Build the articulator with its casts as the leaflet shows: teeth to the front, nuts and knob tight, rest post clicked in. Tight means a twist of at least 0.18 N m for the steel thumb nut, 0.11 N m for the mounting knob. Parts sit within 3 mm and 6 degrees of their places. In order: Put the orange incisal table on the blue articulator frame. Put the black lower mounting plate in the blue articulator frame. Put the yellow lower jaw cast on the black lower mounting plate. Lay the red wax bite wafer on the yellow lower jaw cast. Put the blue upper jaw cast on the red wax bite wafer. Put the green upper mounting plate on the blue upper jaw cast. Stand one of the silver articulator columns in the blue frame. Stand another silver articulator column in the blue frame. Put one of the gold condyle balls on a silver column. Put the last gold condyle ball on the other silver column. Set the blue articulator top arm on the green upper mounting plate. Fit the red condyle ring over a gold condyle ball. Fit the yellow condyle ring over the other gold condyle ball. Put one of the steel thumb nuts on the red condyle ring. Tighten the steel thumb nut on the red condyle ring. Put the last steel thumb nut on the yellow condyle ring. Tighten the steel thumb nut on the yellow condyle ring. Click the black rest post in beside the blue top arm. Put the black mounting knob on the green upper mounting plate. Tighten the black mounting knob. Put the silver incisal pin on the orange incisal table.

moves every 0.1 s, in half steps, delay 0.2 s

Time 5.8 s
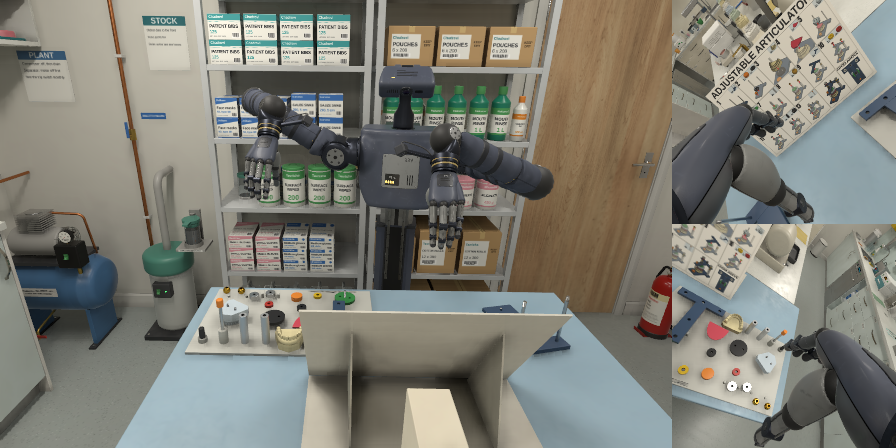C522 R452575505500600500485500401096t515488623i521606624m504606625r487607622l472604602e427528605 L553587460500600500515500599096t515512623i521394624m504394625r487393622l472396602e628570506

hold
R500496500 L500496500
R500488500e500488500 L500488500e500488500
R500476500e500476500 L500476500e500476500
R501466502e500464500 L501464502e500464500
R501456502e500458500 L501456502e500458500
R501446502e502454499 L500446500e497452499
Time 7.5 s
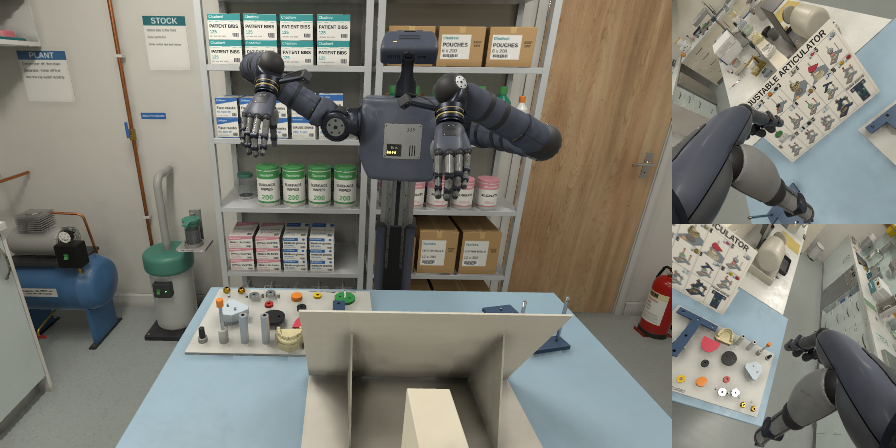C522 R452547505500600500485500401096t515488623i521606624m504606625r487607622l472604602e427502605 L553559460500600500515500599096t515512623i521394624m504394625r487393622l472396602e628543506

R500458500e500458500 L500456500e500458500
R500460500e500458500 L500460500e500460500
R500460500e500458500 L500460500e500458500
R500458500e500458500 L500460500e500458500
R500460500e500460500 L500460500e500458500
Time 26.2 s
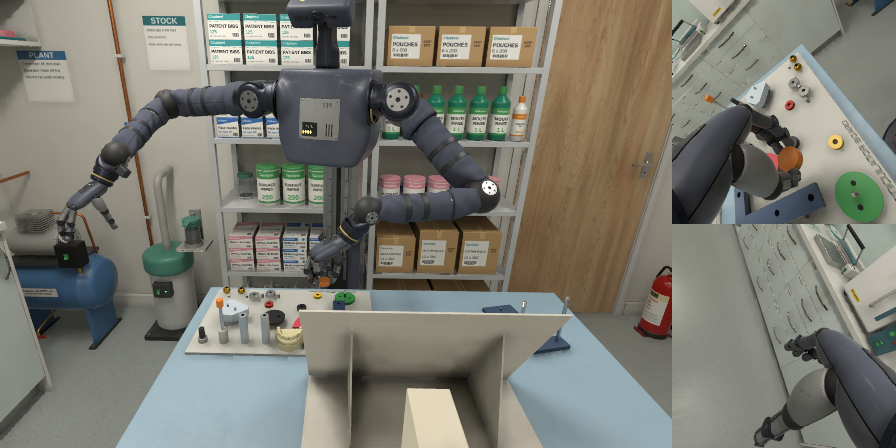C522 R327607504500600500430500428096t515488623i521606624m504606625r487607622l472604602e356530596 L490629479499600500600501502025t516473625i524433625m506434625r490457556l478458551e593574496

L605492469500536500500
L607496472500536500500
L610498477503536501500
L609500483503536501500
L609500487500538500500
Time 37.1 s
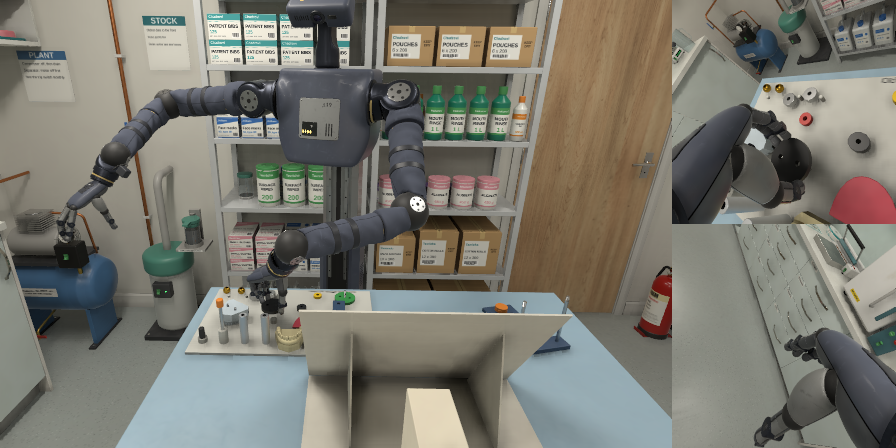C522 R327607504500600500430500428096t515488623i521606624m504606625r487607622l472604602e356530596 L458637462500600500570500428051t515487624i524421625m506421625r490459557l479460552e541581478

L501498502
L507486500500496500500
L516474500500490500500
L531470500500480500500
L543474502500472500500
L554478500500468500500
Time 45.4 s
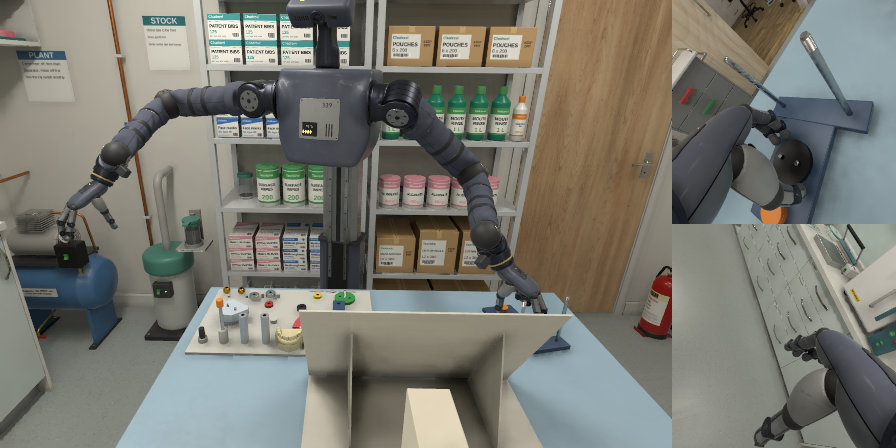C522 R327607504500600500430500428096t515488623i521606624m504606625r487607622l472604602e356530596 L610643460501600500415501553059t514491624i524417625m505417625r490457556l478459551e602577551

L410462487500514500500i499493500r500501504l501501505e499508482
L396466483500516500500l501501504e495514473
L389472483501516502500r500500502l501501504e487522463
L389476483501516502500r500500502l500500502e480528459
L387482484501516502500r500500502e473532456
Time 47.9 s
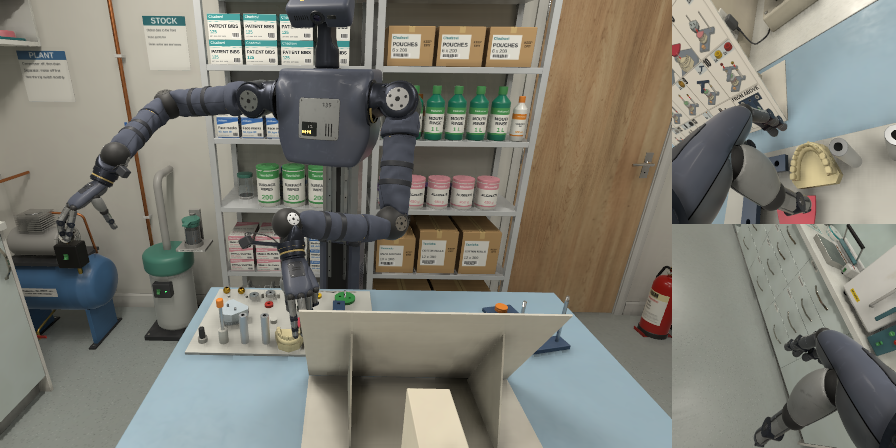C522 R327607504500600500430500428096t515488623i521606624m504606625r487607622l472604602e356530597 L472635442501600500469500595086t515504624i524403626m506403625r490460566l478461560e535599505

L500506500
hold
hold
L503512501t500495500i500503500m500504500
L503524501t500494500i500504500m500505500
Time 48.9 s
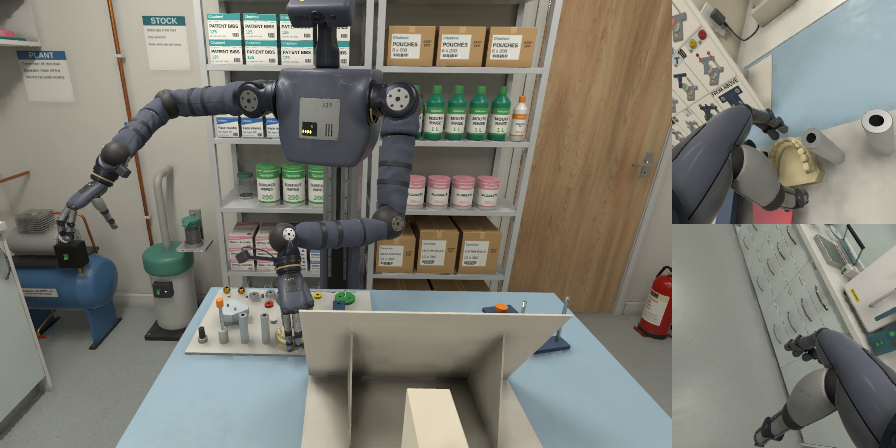C522 R327607504500600500430500428096t515488623i521606624m504606625r487607622l472604602e356530597 L470644442500600500470500595071t515495624i523408626m506410625r490460566l478461560e533600506

L500506500t500495500i500503500m500505500
Lt500495500i500503500m500505500
Lt500501500i500503500m500505500
Li500504500m500499500
Lt500493500i500501500m500502500
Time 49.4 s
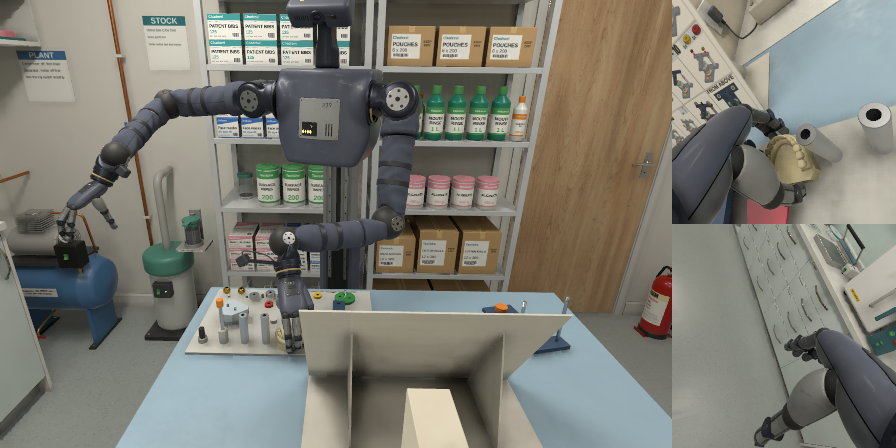C522 R327607504500600500430500428096t515488623i521606624m504606625r487607622l472604602e356530597 L470646442500600500470500595061t515490624i523412626m506416625r490460566l478461560e533600507

Lt501480498i500505500m500506499r500500498l501500498
Lt502471495i499511499m500513497r500500497
Lt502472495i499514499m500515497r500500497l501500497
Lt501471494i499516499m500517496r500500497
L500494500r500500497l501500497
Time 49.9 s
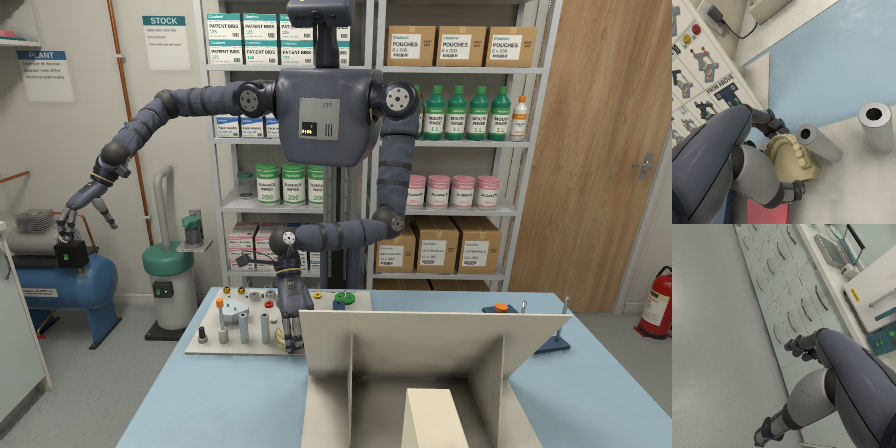C522 R327607504500600500430500428096t515488623i521606624m504606625r487607622l472604602e356530597 L470646442500600500470500595057t516487624i524413625m506417625r490460563l479461558e533600507

L500490500r500500497
L500482500r500500497l500500498
L500476500r500499497l500500498e506498491
L502470499
L502470499t502471494l500499498
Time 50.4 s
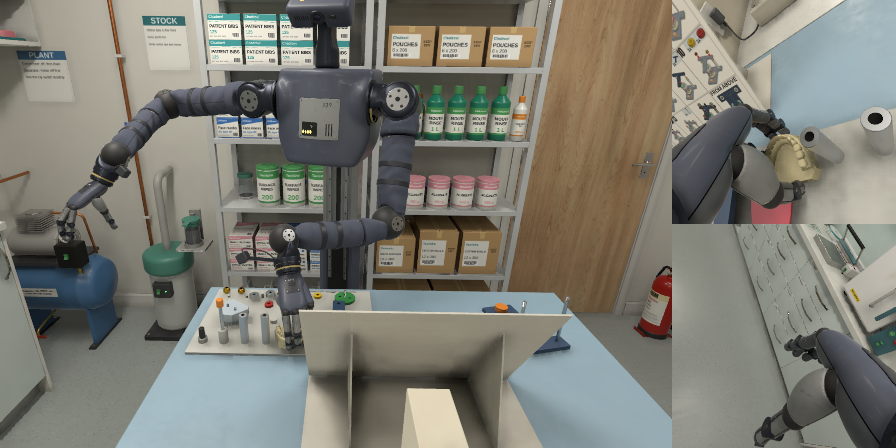C522 R327607504500600500430500428096t515488623i521606624m504606625r487607622l472604602e356530596 L470644442500600500470500595056t515487624i524414625m507418625r490460559l479461554e533600507

L500476500m499516497r499499499
L500484500
L500492500
L500496500r500499499l500499499
hold
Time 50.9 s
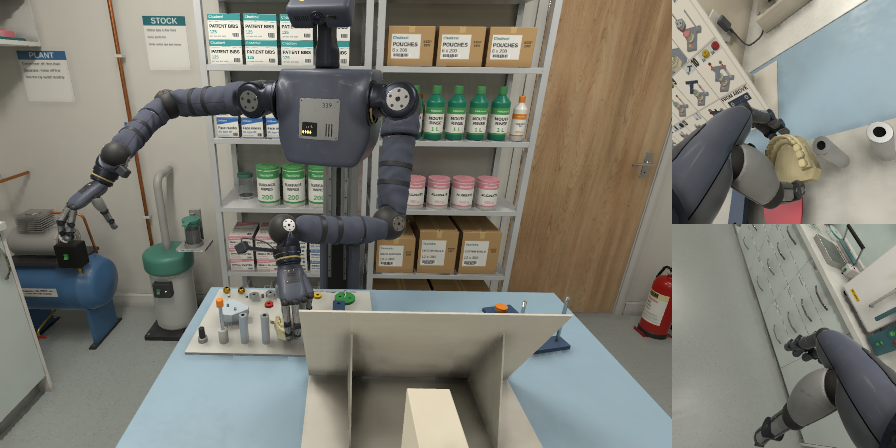C522 R327607504500600500430500428096t515488623i521606624m504606625r487607622l472604602e356530596 L470638442500600500470500595056t515487624i524414625m506418625r490459557l479460552e533599505

hold
L510486497501506502500
L518474491501512502500
L535468484500520500500
L545466477500528500500
L556466473500534500500
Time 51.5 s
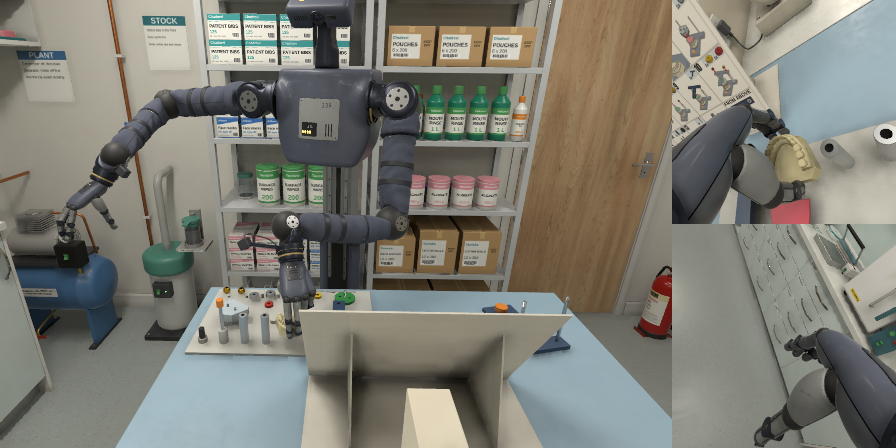C522 R327607504500600500430500428096t515488623i521606624m504606625r487607622l472604602e356530596 L471636441500600500473500596056t515487624i524414625m506418625r490458556l478459551e536599504

L562466472500536500500
L565468472500538500500e590476478
L563470473500538500500e592468479
L563472476500538500500
L563474480500538500500
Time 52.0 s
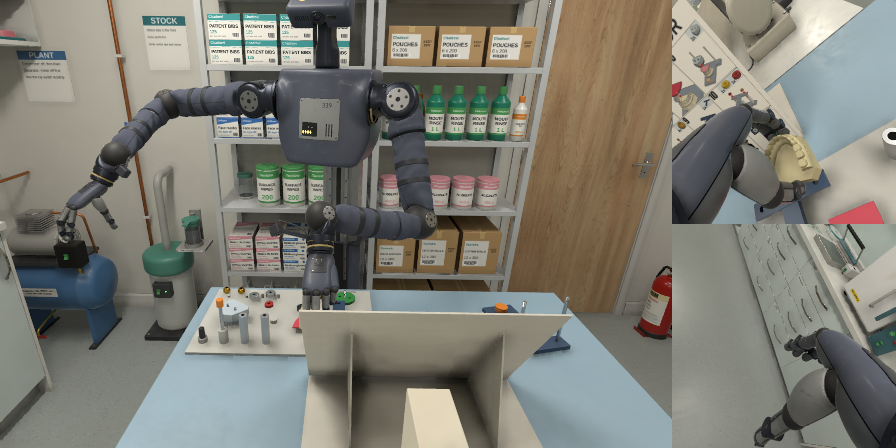C522 R327607504500600500430500428096t515488623i521606624m504606625r487607622l472604602e356530596 L484627435500600500500500600056t515487624i524414625m506418625r490458556l478459551e555596499

L564476482501538502500
L564476482501538502500
L563476485500538500500
L564478487500538500500
L564480489500538500500
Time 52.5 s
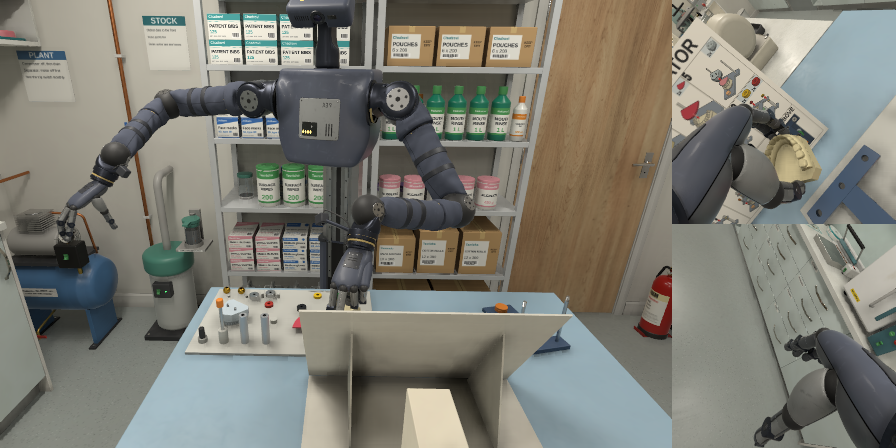C522 R327607504500600500430500428096t515488623i521606624m504606625r487607622l472604602e356530597 L501620429500600500535500594056t515487624i524414625m506418625r490458556l478459551e578585496

L565480491500538500500
L562482495501538502500
L563482497501538502500
L563484499500540500500
L564484501500540500500
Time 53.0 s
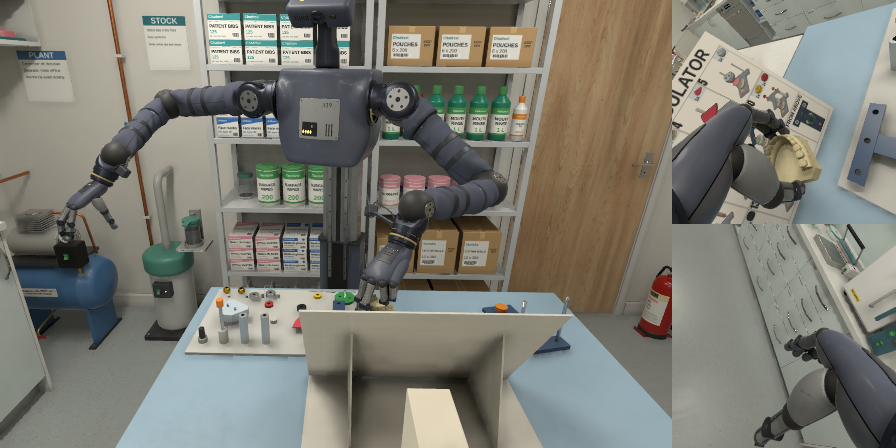C522 R327607504500600500430500428096t515488623i521606624m504606625r487607622l472604602e356530597 L520615425500600500568500573056t515487624i524414625m506418625r490458556l478459551e596570496

L564486501500538500500
L563486504500538500500
L562488506500538500500
L562488509500540500500
L561490512502540499500
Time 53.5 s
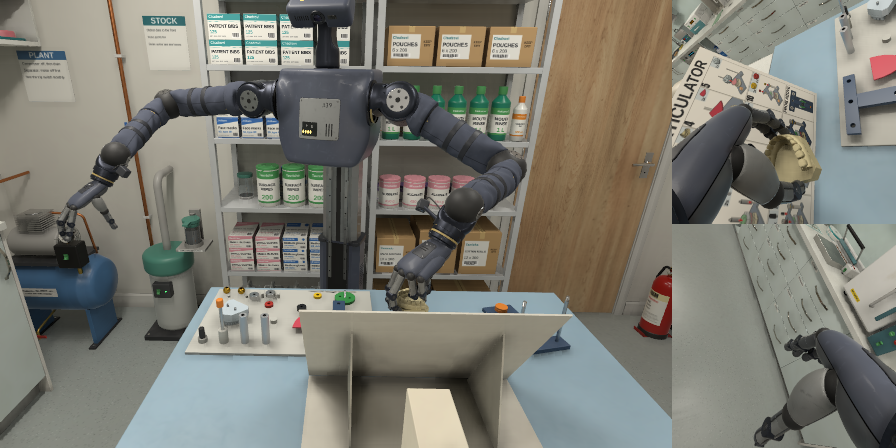C522 R327607504500600500430500428096t515488623i521606624m504606625r487607622l472604602e356530597 L537611425500600499590500544056t515487624i524414625m506418625r490458556l478459551e605558498

L562490514500540500500
L563492515500538500500
L564492517500538500500
L564494520502540499500
L563496523502540499500
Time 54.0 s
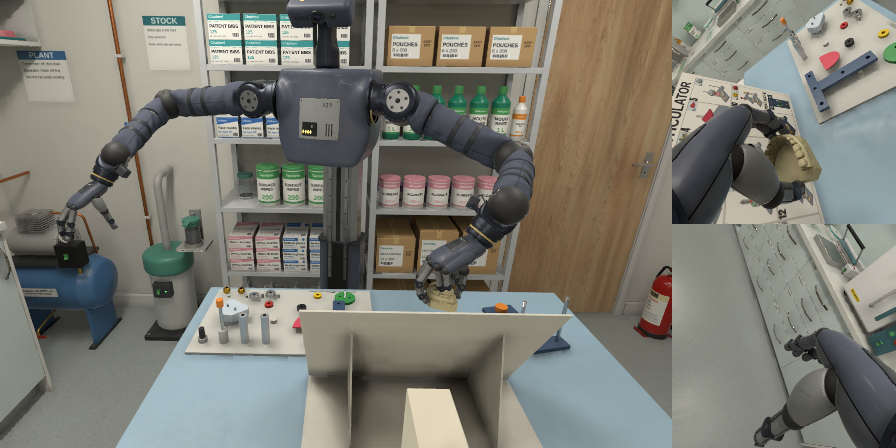C522 R327607504500600500430500428096t515488623i521606624m504606625r487607622l472604602e356530596 L553608428500600499599500510056t515487624i524414625m506418625r490458556l478459551e609553499

L561498524502538499500
L562500525500538500500
L563502527499538498500
L564504532501538497500
L563508534502540499500
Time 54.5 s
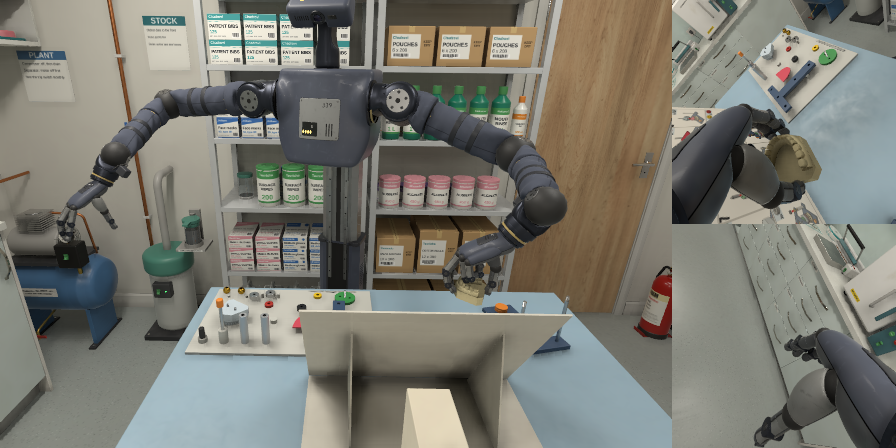C522 R327607504500600500430500428096t515488623i521606624m504606625r487607622l472604602e356530597 L568607433499600500598501478056t515487624i524414625m506418625r490458556l478459551e610550500

L561510535500540500500
L562514537500538500500
L563516539501538497500
L563522541501538497500
L561528543500538500500
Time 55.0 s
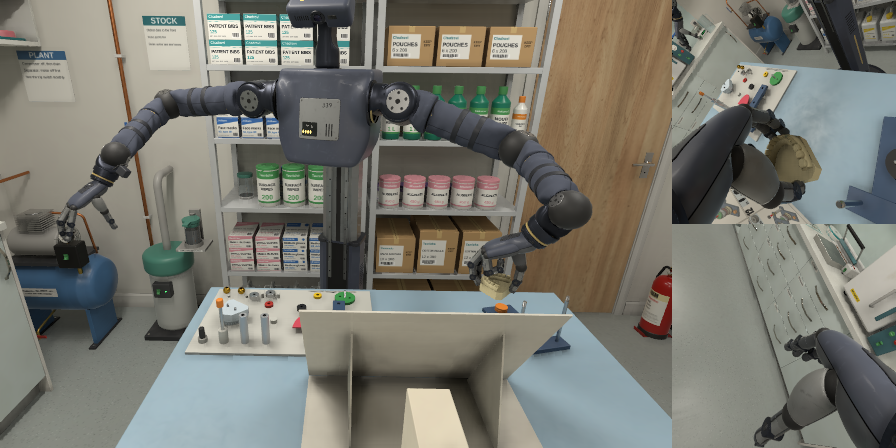C522 R327607504500600500430500428096t515488623i521606624m504606625r487607622l472604602e356530597 L585609442499600499583500445056t515487624i524414625m506418625r490458556l478459551e612546501

L563538546500540500500
L561550547499538498500
L554568542501534497500
L545580536502528499500
L529578525500520500500
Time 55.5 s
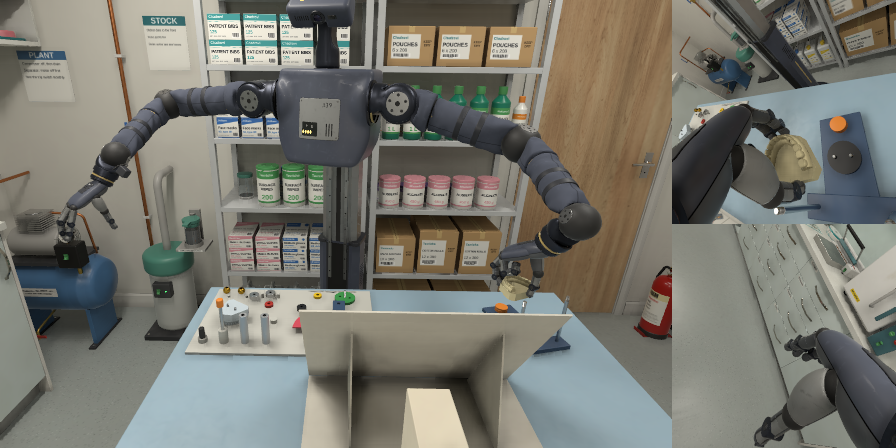C522 R327607504500600500430500428096t515488623i521606624m504606625r487607622l472604602e356530597 L604619454499600499556500417056t515487624i524414625m506418625r490458556l478459551e614544504

L516568514500510500500
L505548504500504500500
L501532502
L500516500
L498508501499500498500
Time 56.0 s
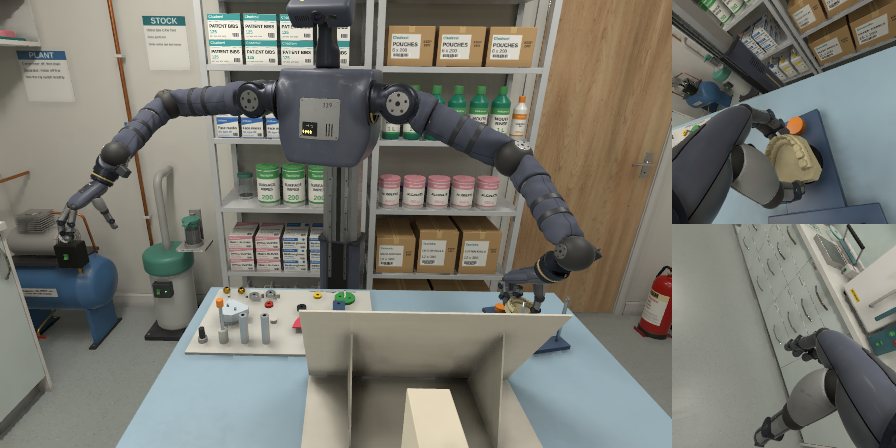C522 R327607504500600500430500428096t515488623i521606624m504606625r487607622l472604602e356530596 L611637460499600500543500410056t515487624i524414625m506418625r490458556l478459551e610554504

hold
hold
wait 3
L498500501501500502500t501470494i498516499m501515497r500499500l500499500
L498502501
L500504500
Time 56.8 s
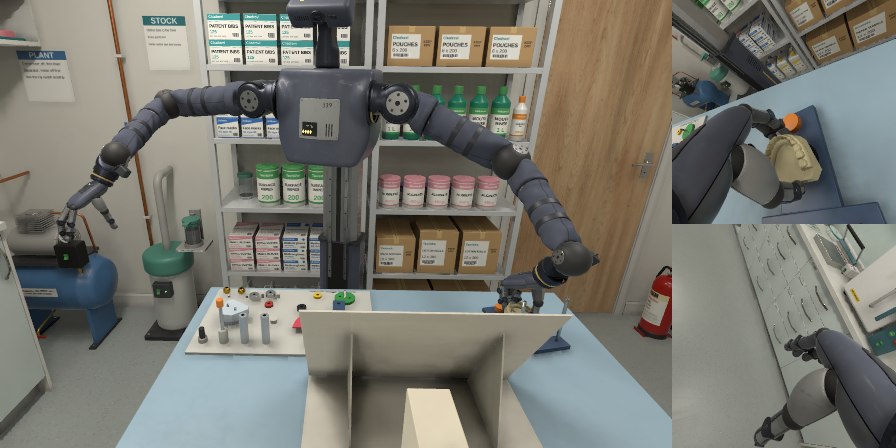C522 R327607504500600500430500428096t515488623i521606624m504606625r487607622l472604602e356530597 L611640460499600499543500410056t515487624i524414625m506418625r490458556l478459551e609556503

L500504500
hold
L498504501
L500504500
L500506500
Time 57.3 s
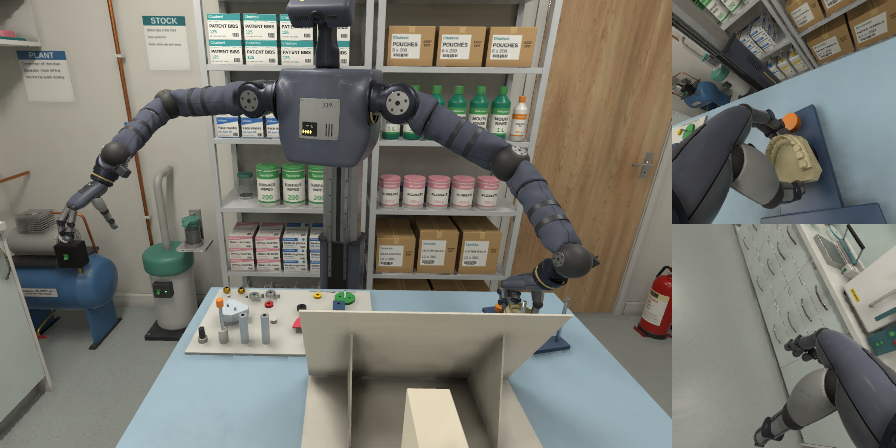C522 R327607504500600500430500428096t515488623i521606624m504606625r487607622l472604602e356530597 L611641460499600500543500410056t515487624i523414626m507418625r490457556l478458551e609557503

L500508500
hold
L500502500
hold
hold
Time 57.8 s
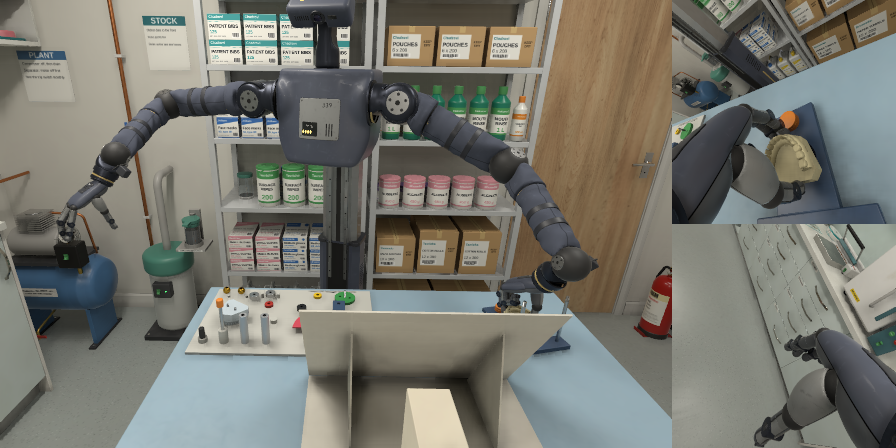C522 R327607504500600500430500428096t515488623i521606624m504606625r487607622l472604602e356530597 L611643460499600500543500410056t515487624i523414626m507418625r490457556l478458551e608558503

Lt501485498i499508500m500508499
L500498500t500499500i500500501m500501500
L500496500t500501500i500499500m500499500
L500492500t500502500i500498500m500497500
L500484500t500503500i500497500m500496500
L501472502t500508500i500494500m500495500r500501502l500501501
L500460500t500506500i500496500r500500504l501502505
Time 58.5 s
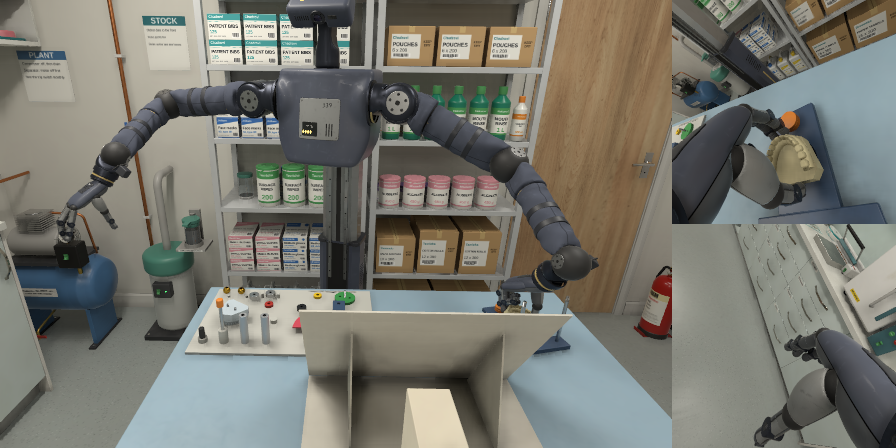C522 R327607504500600500430500428096t515488623i521606624m504606625r487607622l472604602e356530596 L611642460499600500543500409061t515490624i523412626m507416626r490457556l478458551e608557503

L500450500t500503500i500500499r500501504l500501503e521456504
L500454500i500504500r500503504l501501505
L501462502r500502504
L498480501t500499500i500502500r500501505l501501503
Ll500500502
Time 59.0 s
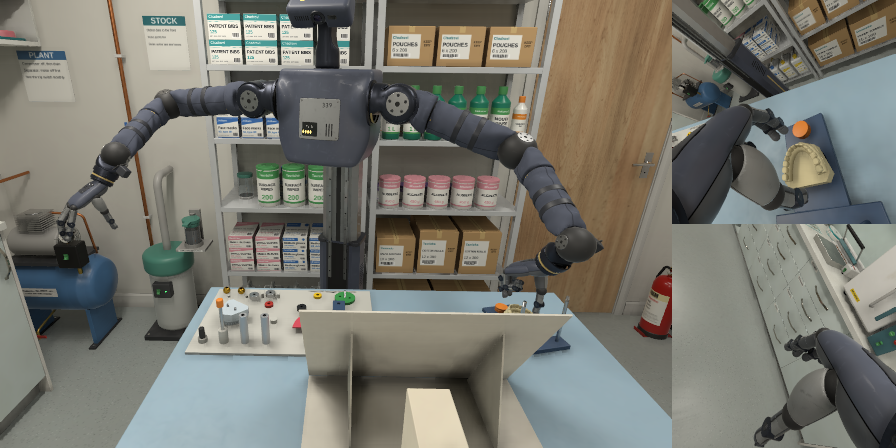C522 R327607504500600500430500428096t515488623i521606624m504606625r487607622l472604602e356530596 L611631460499600500542500409071t515496625i523410626m507411626r490460562l478460556e613549504

L500500500m499500500l500500501
Ll500500501
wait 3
L501500502
hold
hold
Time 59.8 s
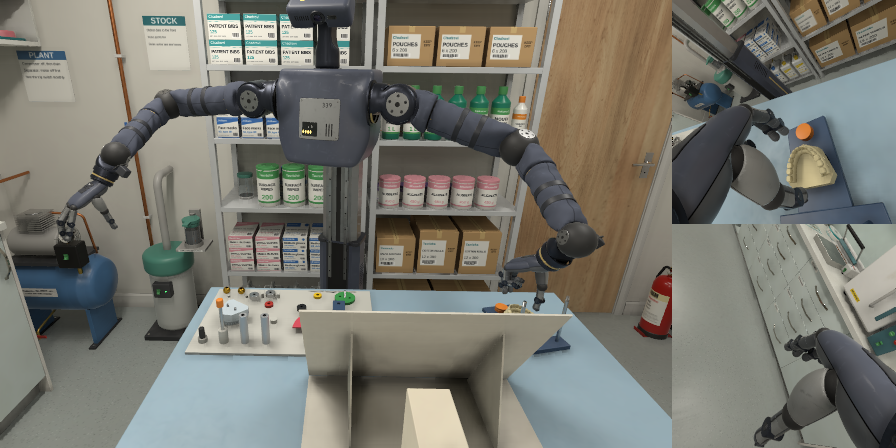C522 R327607504500600500430500428096t515488623i521606624m504606625r487607622l472604602e356530596 L611629460499600500543500410069t515495625i523411625m506411626r490460566l479461559e614547505

hold
L500484500
L500466500
L500448500
L500438500
L500444500
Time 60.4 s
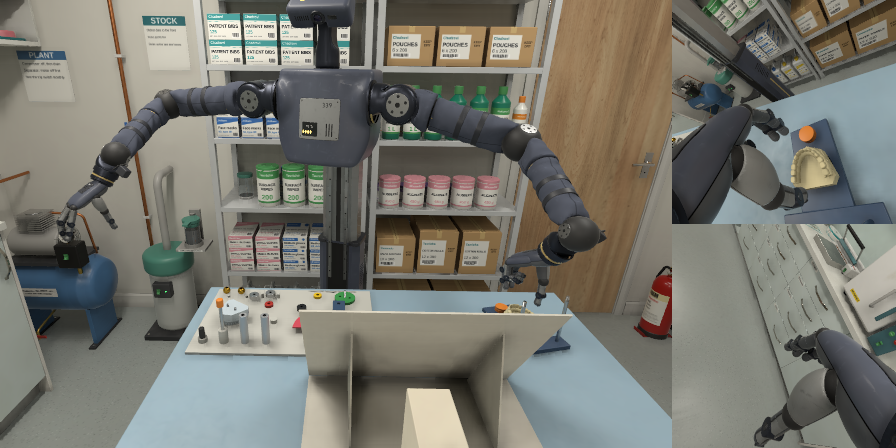C522 R327607504500600500430500428096t515488623i521606624m504606625r487607622l472604602e356530596 L611626460499600500543500409069t515495625i523411625m506411626r490460566l479461559e615544505

L500462500
L500482500
hold
hold
L500500500
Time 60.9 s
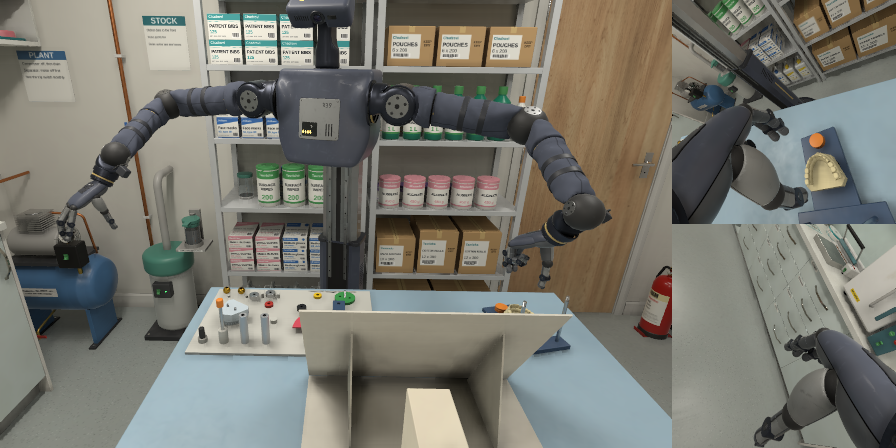C522 R327607504500600500430500428096t515488623i521606624m504606625r487607622l472604602e356530597 L611614460499600500543500410069t515495625i523411625m506411626r490460566l479461559e617533505

L498500501502500499500
L497502502501498497500
L494504501502496496500
L489506502503494493500
L483508503505492492500
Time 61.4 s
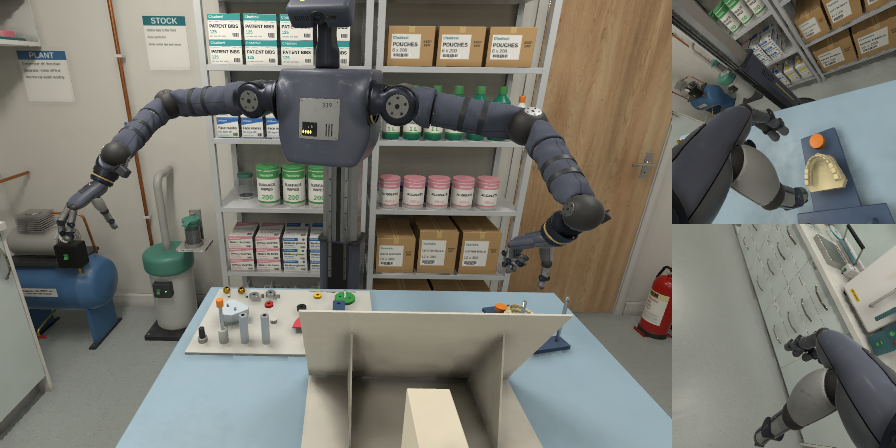C522 R327607504500600500430500428096t515488623i521606624m504606625r487607622l472604602e356530597 L611614460500600500543500410069t515495625i523411625m506411626r490460566l479461559e617533505

L479510504505490490500
L473510502506488487500
L469512503507488484500
L466512502507486481500
L459512502506484480500
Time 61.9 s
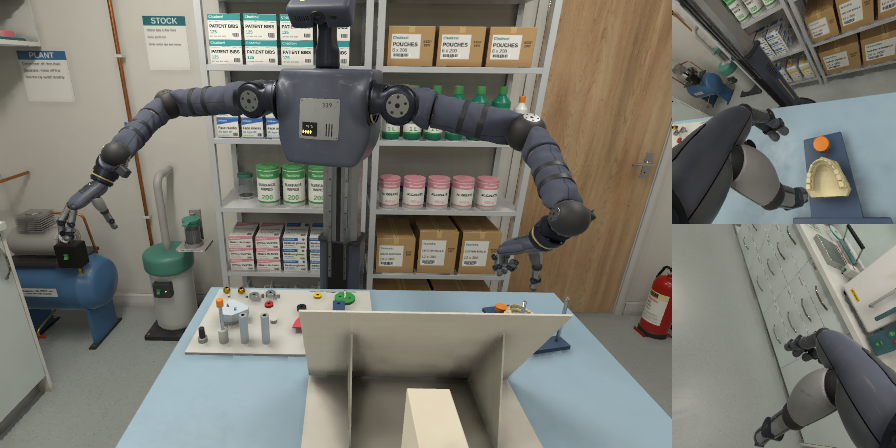C522 R327607504500600500430500428096t515488623i521606624m504606625r487607622l472604602e356530596 L606616461508600505550500413069t515495625i523411625m506411626r490460566l479461559e616537505

L455510499505482478500e490520487
L450510498504480476500
L446508496502480476500
L439506495499478472500
L434502491497476472500
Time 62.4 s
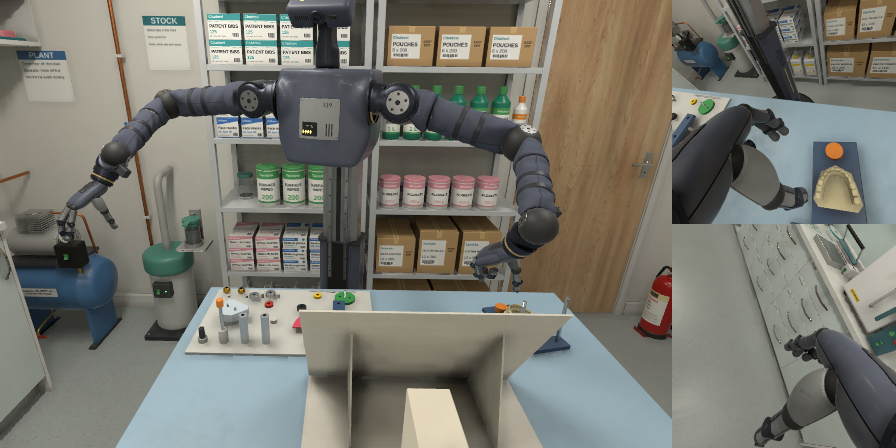C522 R327607504500600500430500428096t515488623i521606624m504606625r487607622l472604602e356530596 L594620461528595513564492423069t515495625i523411625m506411626r490460566l479461559e614544503

L428498490494476471500
L426496489491474470500
L420492488490472471500e474526473
L416486485487470471500e472522470
L413480485482468471500
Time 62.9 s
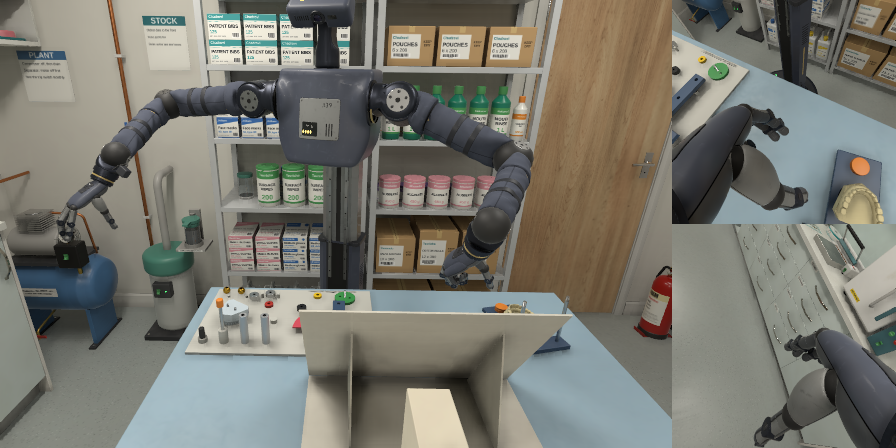C522 R327607504500600500430500428096t515488623i521606624m504606625r487607622l472604602e356530597 L579619460547587517573473438069t515495625i523411625m506411626r490460566l479461559e608553499

L410478487478464476500
L407474486475462478500e465520470
L406470487471462480500e462516465
L403466486469462484500e461514463
L404462488469460488500e459512464
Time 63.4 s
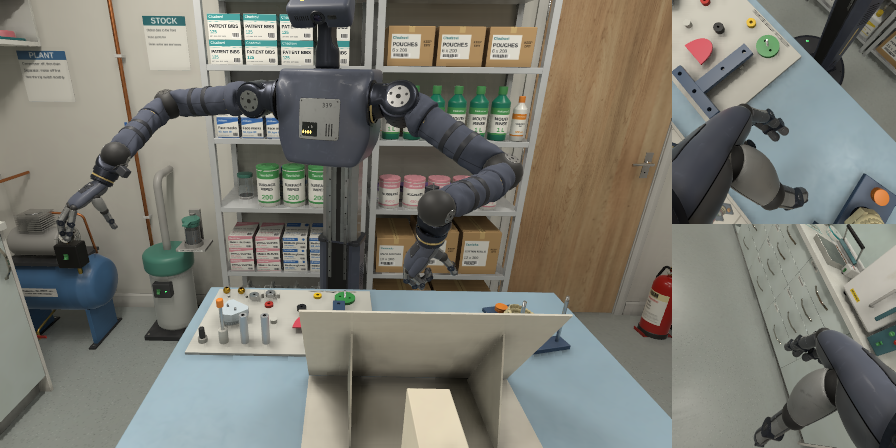C522 R327607504500600500430500428096t515488623i521606624m504606625r487607622l472604602e356530596 L553613456562576520578443473069t515495625i523411625m506411626r490460566l479461559e599559491

L405458490468458494500e458508465
L406456492467456499500e459506467
L408454495466456502500e458502465
L410452498466458506500e458498465
L413450499469460510500e459496467
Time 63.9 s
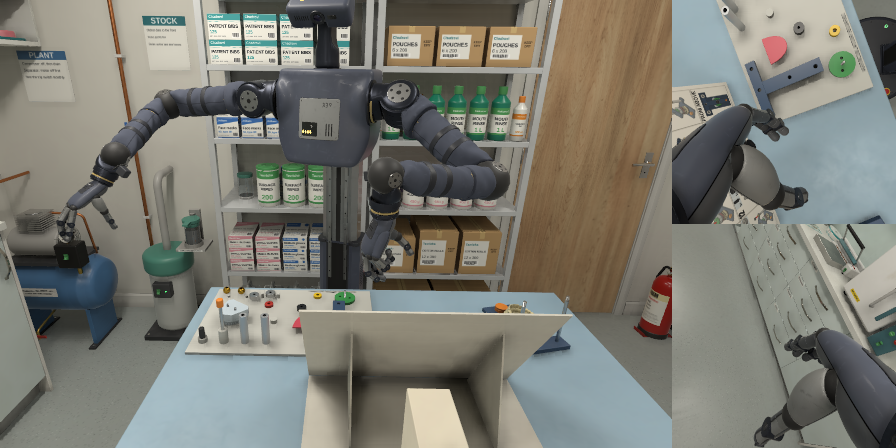C522 R327607504500600500430500428096t515488623i521606624m504606625r487607622l472604602e356530597 L528602453560578521575437520069t515495625i523411625m506411626r490460566l479461559e588562481

L417450502470460516500e457492468
L420448504471462518500e461492470
L427448507473464521500e460490473
L432450508477466523500e464488475
L438452510480470524500e465488477
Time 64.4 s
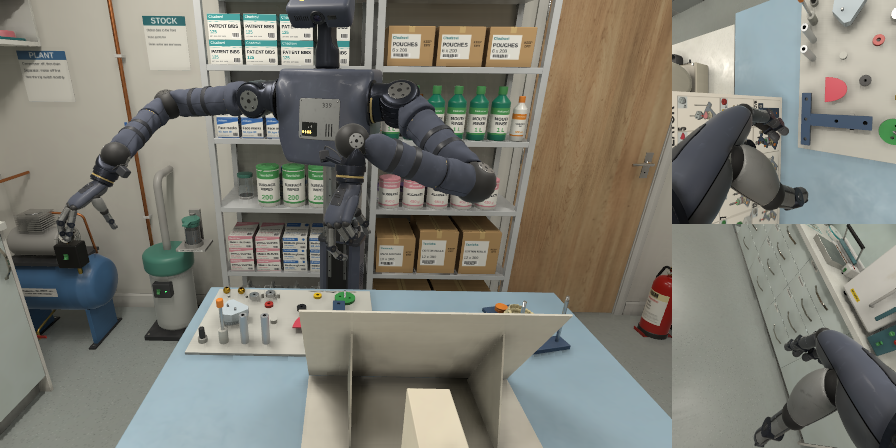C522 R327607504500600500430500428096t515488623i521606624m504606625r487607622l472604602e356530596 L507591453545588517567455559069t515495625i523411625m506411626r490460566l479461559e577561472

L443454511481474523500e466486479
L448456511484476524500e469486479
L455458511486478523500e472486482
L462464511487482522500e476488487
L467468511491486520500e479490489
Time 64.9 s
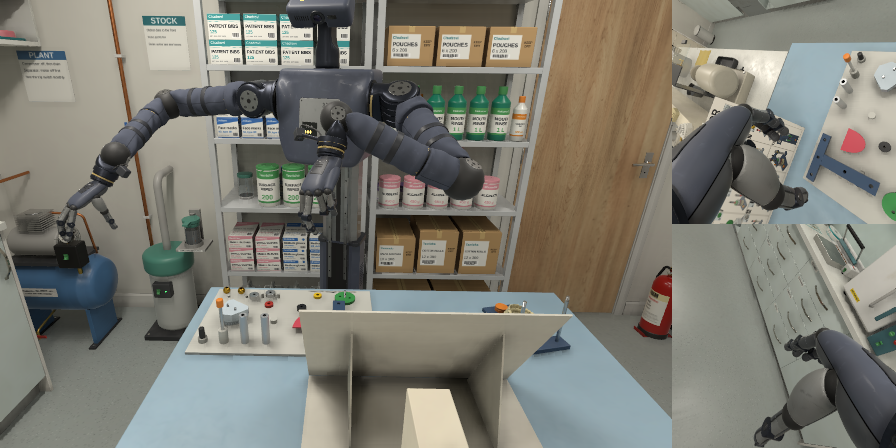C522 R327607504500600500430500428096t515488623i521606624m504606625r487607622l472604602e356530596 L488577456519598507554484583069t515495625i523411625m506411626r490460566l479461559e567557466

L474472511493488516500e482490490
L479478508494490513500e488492491
L485484507496494512500e491494496
L489488505498496508500e493496497
hold
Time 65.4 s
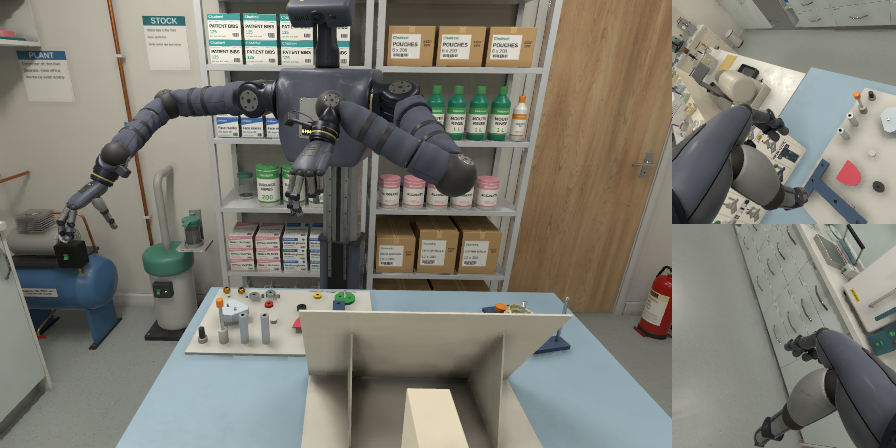C522 R327607504500600500430500428096t515488623i521606624m504606625r487607622l472604602e356530597 L480570458504600501545497589069t515495625i523411625m506411626r490460566l479461559e562554463

hold
hold
hold
L500512500498494501500t500503500i500497500m500497500e500500500
L501526502498488501500t500505500i500495500m500495500e503500501
L501548502500480500500e501504502
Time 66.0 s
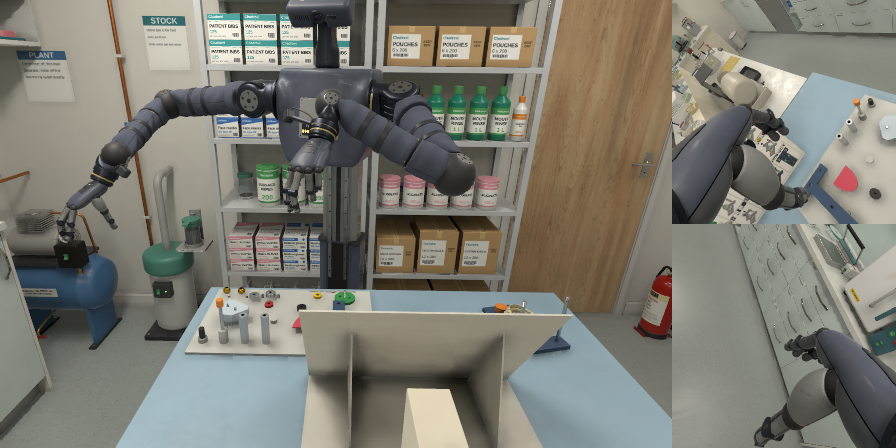C522 R327607504500600500430500428096t515488623i521606624m504606625r487607622l472604602e356530597 L479569458500600500544500590069t515495625i523411625m506411626r490460566l479461559e561554462

L500566500500474500500e498520508
L500586500500470500500e492540517
L500600500500466500500e488552523
L502606499500462500500e486556527
L502606499500462500500e484556528
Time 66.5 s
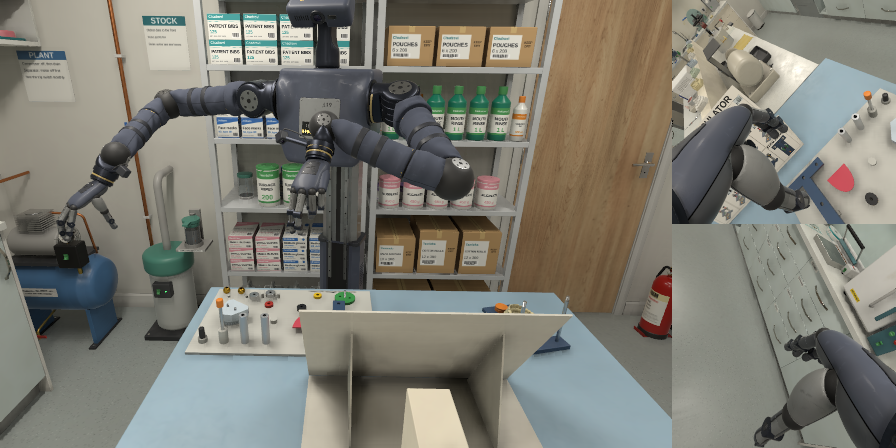C522 R327607504500600500430500428096t515488623i521606624m504606625r487607622l472604602e356530597 L479583458500600500525500597079t515500625i523407626m506406626r490460566l479461559e561558464

L500608500500464500500e484556531
L500610500500464500500e480554533
L500610500498466501500e479550534
L500608500497466499500e479546534
L501598502500470500500e479540534
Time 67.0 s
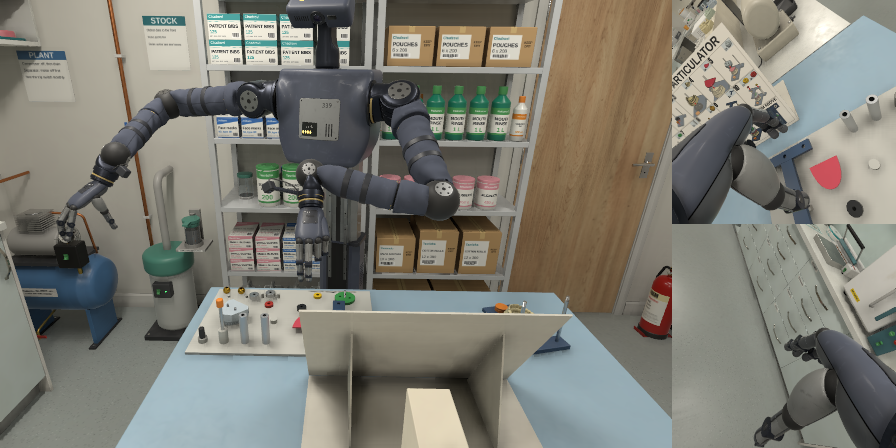C522 R327607504500600500430500428096t515488623i521606624m504606625r487607622l472604602e356530596 L479612458500600501491499600079t515500625i523407626m506406626r490460566l479461559e556573472

L501584502500478500500e483532529
L502562499500486500500e488522519
L502538499500492500500
L500516500
hold
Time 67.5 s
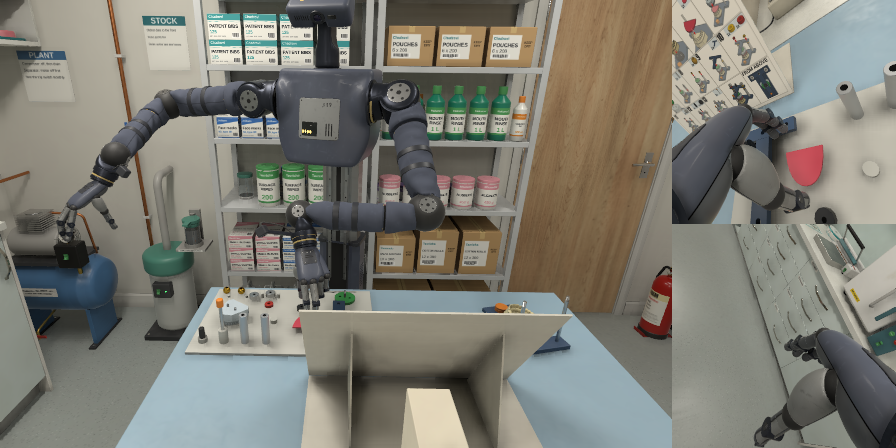C522 R327607504500600500430500428096t515488623i521606624m504606625r487607622l472604602e356530597 L479636458500600500468500595079t515500625i523407626m506406626r490460566l479461559e552583480

L500500500
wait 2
Le503518520
Le502534541
Le501540551
Le497538553
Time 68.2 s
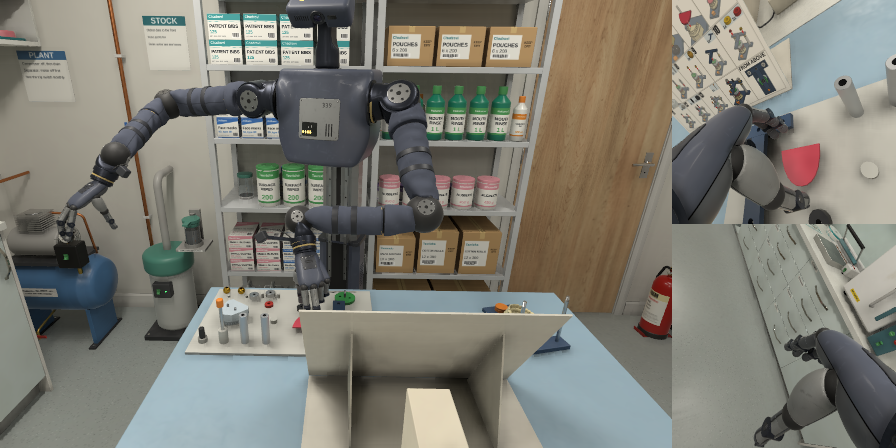C522 R327607504500600500430500428096t515488623i521606624m504606625r487607622l472604602e356530597 L479638458500600500467500594079t515500625i523407626m506406626r490460566l479461559e551585482

Le494538555
Le494528544
hold
hold
L500502500
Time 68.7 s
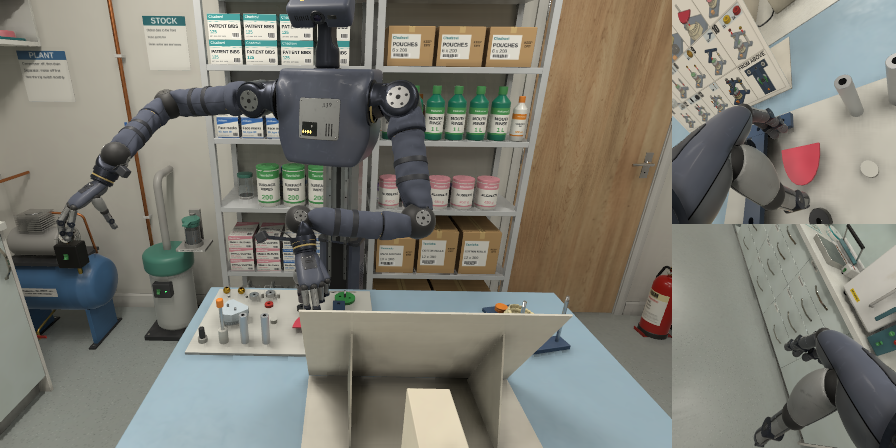C522 R327607504500600500430500428096t515488623i521606624m504606625r487607622l472604602e356530597 L479638458500600501467499594079t515500625i523407626m506406626r490460566l479461559e550594495

L500512500498500501500t500496500i500504500m500504500
L501522502
L501528502t500496500i500504500m500505500
L501528502t500496500i500504500m500505500
L500524500t500496500i500504500m500505500
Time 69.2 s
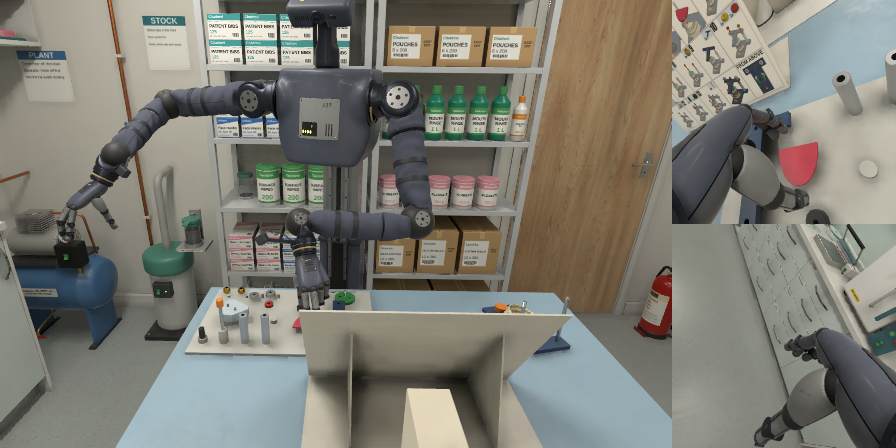C522 R327607504500600500430500428096t515488623i521606624m504606625r487607622l472604602e356530596 L479640458500600500467500594073t515497625i523410625m506409626r490460566l479461559e550595497

L500516500t500496500i500504500m500505500
L500510500t500496500i500505500m500505500
Lt500496500i500505500m500505500
Lt500496500i500505500m500505500
L500500500t500496500i500505500m500506500
